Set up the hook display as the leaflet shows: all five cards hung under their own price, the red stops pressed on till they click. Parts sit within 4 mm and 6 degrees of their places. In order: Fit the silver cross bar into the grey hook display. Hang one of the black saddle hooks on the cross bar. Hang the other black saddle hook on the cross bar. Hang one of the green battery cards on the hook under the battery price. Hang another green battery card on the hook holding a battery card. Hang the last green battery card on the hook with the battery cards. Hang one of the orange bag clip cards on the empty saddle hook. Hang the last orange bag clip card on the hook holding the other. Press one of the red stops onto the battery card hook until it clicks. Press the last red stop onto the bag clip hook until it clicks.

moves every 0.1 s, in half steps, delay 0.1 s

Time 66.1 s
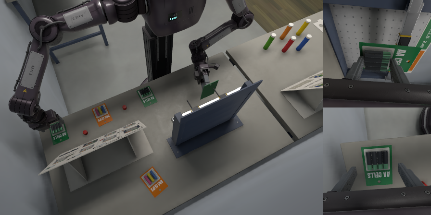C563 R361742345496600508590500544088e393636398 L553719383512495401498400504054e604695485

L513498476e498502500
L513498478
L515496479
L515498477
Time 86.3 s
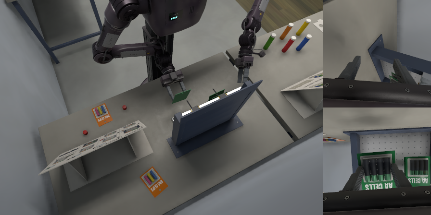C563 R525724379537523410592505540059e427700432 L601727402493555417497417445069e630639512

R586484516486500489500e574524583
R587488514488496489500e575518553
R585492512490494490500
R578494506491492492500
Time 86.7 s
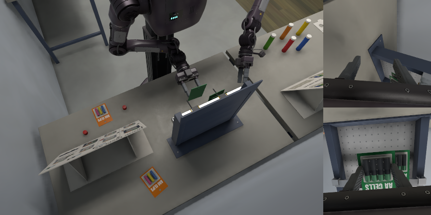C563 R544722382540512409592502540059e443705445 L602727402493555417497417445069e630639512

R562498505493490492500
R538498502495492495500
R516498503
R502498502
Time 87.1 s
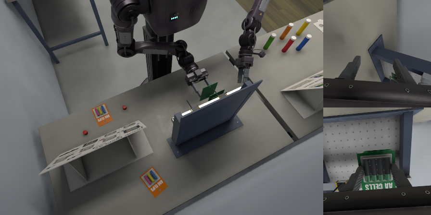C563 R554722382544507411590501545059e450706444 L601727402493555417497417445069e630639512

hold
hold
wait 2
R494498499 L496498499
R492498498 L495498497
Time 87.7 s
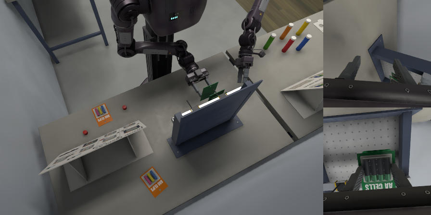C563 R554722383545507411589501545059e450706443 L601727402493555417497417445069e630639512

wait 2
L498498502
hold
R503496497
R509490488500500498500
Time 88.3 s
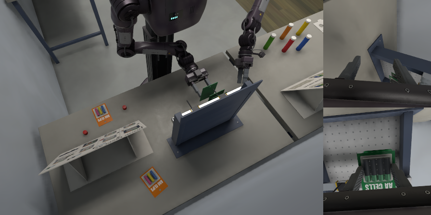C563 R554722382545507411589501545059e449706443 L601727402493555417497417445069e630639512

R512488480
R510492480
R508496481
R508498481
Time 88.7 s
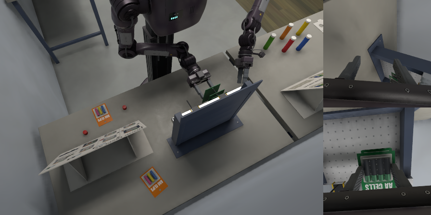C563 R556720379545507411589500545059e452707442 L601727402493555417497417445069e630639512

R505498485
hold
hold
hold
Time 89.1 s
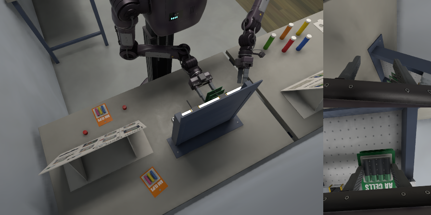C563 R558720375545507411589500545059e453707440 L601727402493555417497417445069e630639512

R498498502
R498498502500500500517
hold
hold
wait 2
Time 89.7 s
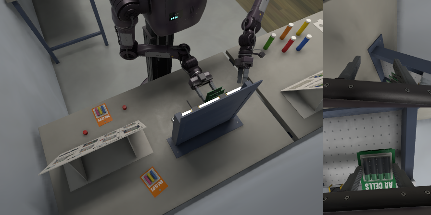C563 R558720375545507411589500545071e453707440 L601727402493555417497417445069e630639512

hold
hold
hold
R487500522
R471502541500498500506
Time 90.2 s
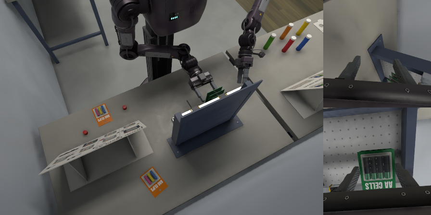C563 R557720377545507411589500545076e452707441 L601727402493555417497417445069e630639512

R446510533501490506500
R425518515501482513500e397482464
R414524502503476517500
R407528495502472519500
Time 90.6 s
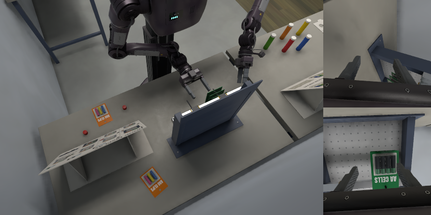C563 R542724382554513417583507556082e432702436 L601727402493555417497417445069e630639512

R406526492504472519500
R405524494504474521500
R407524495503474523500
R408522493503474523500
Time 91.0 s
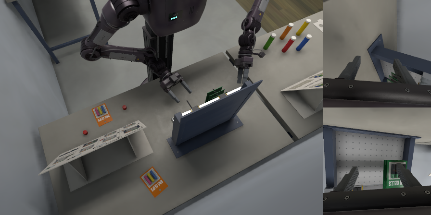C563 R524729381566524429570516570082e412690425 L601727402493555417497417445069e630639512

R408520493504474521500
R408520493504474521500
R408518493503474523500
R409516493503474523500
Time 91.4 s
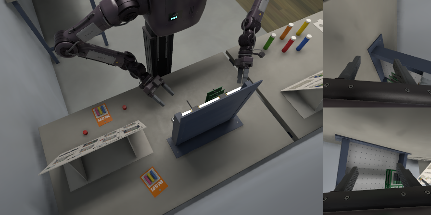C563 R504734379574538444550524583082e396665409 L601727402493555417497417445069e630639512

R411516495505474524500
R409514493505474524500
R409512493505476524500
R409510493505476524500
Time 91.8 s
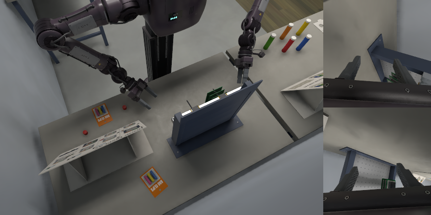C563 R482737377575555463525527593082e395633394 L601727402493555417497417445069e630639512

R409508495505474524500
R409508495507474524500
R411508493507476524500
R409506493505476524500
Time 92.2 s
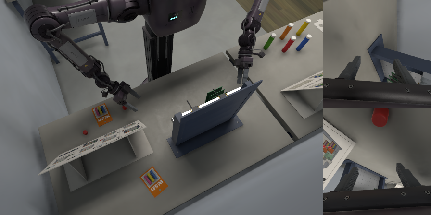C563 R464739376570568479505526597082e400619389 L601727402493555417497417445069e630639512

R409506493507476524500
R409504493507476524500
R409504493507476524500
R408504493507476524500
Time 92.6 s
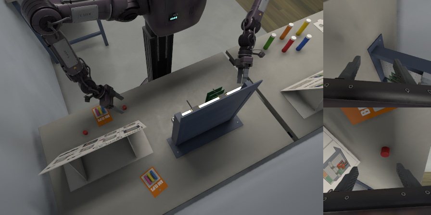C563 R444740374559581495483519597082e406608386 L601727402493555417497417445069e630639512

R408504493507476524500
R408504493507476524500
R410504491507476524500
R416504492508478522500
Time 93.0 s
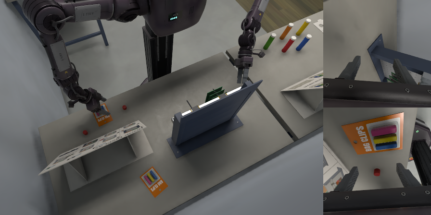C563 R423741372543590509462509592082e411604383 L601727402493555417497417445069e630639512

R434504494506484518500
R456502497503490513500
R478500499
R491500502500498502500
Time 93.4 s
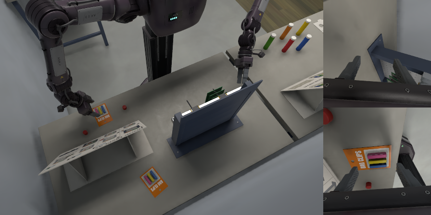C563 R410742370530594517452500588082e414605380 L601727402493555417497417445069e630639512

hold
R502498502
R503500503
R509514506
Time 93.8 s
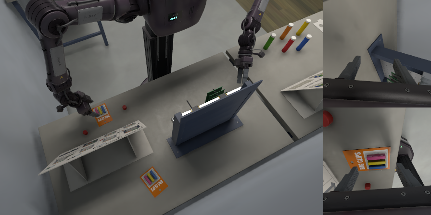C563 R410742370530594517451500587082e414605379 L601727402493555417497417445069e630639512

R514528509500502500497
R517534508e493526492
R513532507
R510528508
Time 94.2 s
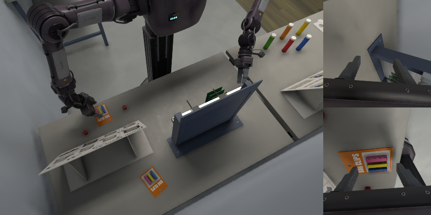C563 R413749372530594517452500588082e413609379 L601727402493555417497417445069e630639512

R509522506498500502497
hold
R502500502500500500497
hold
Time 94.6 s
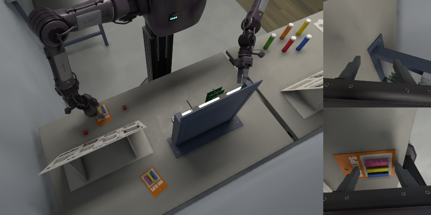C563 R414753372530594516452500588072e411613378 L601727402493555417497417445069e630639512

R500500502500500500497
hold
R499498504500500500497
hold
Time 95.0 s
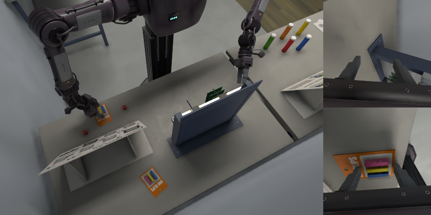C563 R414753372530594516452500588066e411613378 L601727402493555417497417445069e630639512

R502498502500500500497
hold
R500498502500500500497
hold
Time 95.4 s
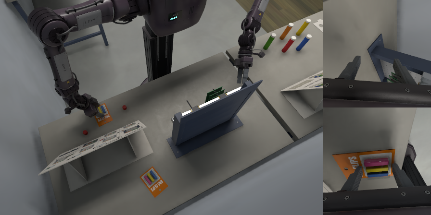C563 R414753372530594517452500588060e411613378 L601727402493555417497417445069e630639512

R500498502500500500497
hold
R500500502498500500497
hold
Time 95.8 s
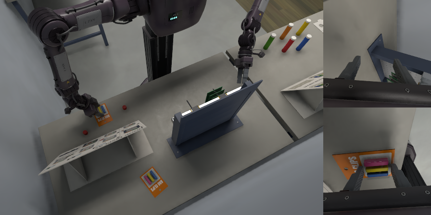C563 R414753372530594517452500588054e411613378 L601727402493555417497417445069e630639512

R502498502500500500497
hold
hold
hold
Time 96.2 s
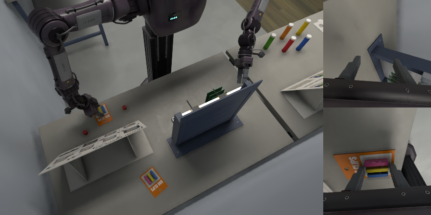C563 R414753372530594516452500588053e411613378 L601727402493555417497417445069e630639512

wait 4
R502500502
R503500503
hold
hold
R500498502
R500494502
R504472501498500500500
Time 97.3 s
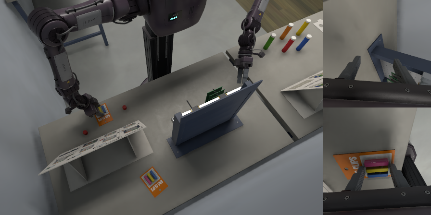C563 R414753373530594516452500588053e411613378 L601727402493555417497417445069e630639512

R514452501495500497500
R543452501484498488500
R567464502475496482500
R577472502472498480500e497482514
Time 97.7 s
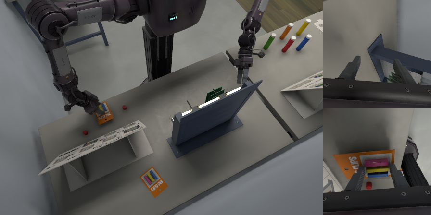C563 R419745372533594511452507587053e413605380 L601727402493555417497417445069e630639512

R577476502470498477500e491494512
R577476502468498477500
R578476500468500479500
R580478501470500479500
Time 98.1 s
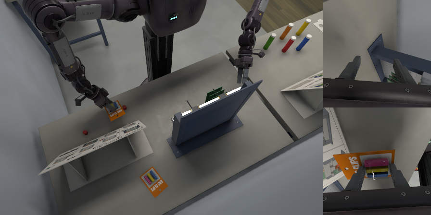C563 R436739372548587491453534582053e411603383 L601727402493555417497417445069e630639512

R580480501470500479500
R580480501470502479500
R582480499468502479500
R582482499467500481500
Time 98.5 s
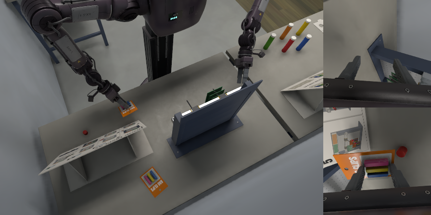C563 R454735372560574471461559571053e406609386 L601727402493555417497417445069e630639512

R582482501467502481500
R584482499467502481500
R586482500469502481500
R585480502469502481500
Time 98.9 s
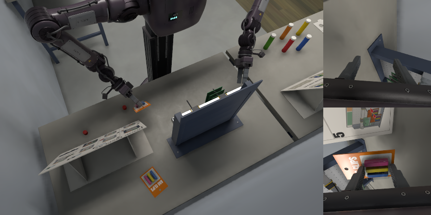C563 R472731371570555454472580554053e398624391 L601727402493555417497417445069e630639512

R585480502467504483500
R585480502467504483500
R585478502467502483500
R588476500466504485500
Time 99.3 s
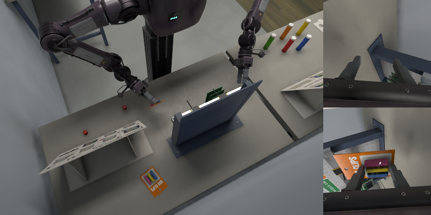C563 R492727371574533441485593533053e394648400 L601727402493555417497417445069e630639512

R590476499466504485500
R592478499468504485500
R587478496470506486500
R569482494478506489500
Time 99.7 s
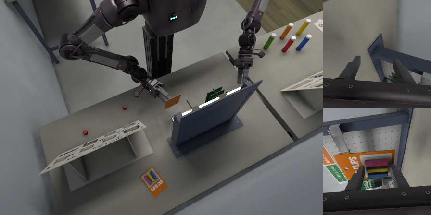C563 R512722370575508434497600508053e400673411 L601727402493555417497417445069e630639512

R548488496485504495500
R523494499
R504498501
hold
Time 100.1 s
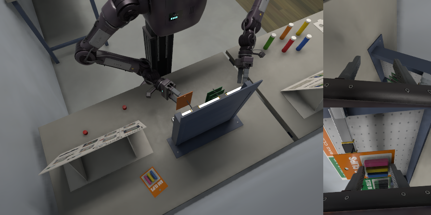C563 R524720369572496431502600495053e409685415 L601727402493555417497417445069e630639512

hold
hold
hold
R496500499
hold
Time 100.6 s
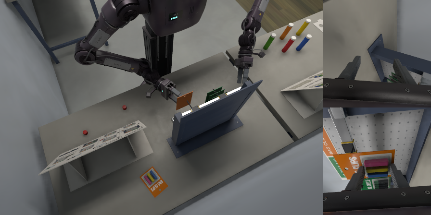C563 R524720369573496431502600496053e409685415 L601727402493555417497417445069e630639512

R496500501
hold
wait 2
R504496489498500498500
R509494477
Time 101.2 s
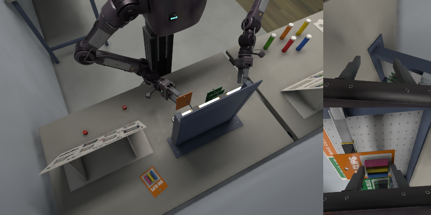C563 R523720369573496431502600496053e408685415 L601727402493555417497417445069e630639512

R510494473
R509496477
R510498480
R510498480
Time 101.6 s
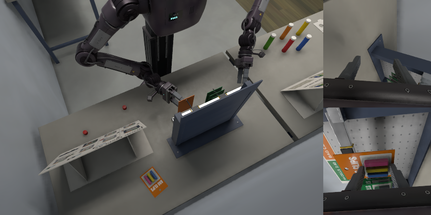C563 R526719364573495431503600495053e410686413 L601727402493555417497417445069e630639512

R511498476
R512498472
R512498472
R511498478
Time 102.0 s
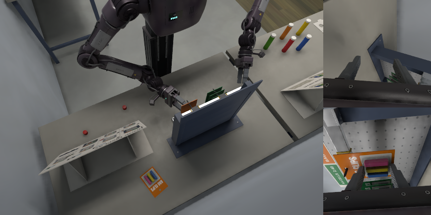C563 R529719357573495431503600495053e413688411 L601727402493555417497417445069e630639512

R505498487
hold
hold
hold
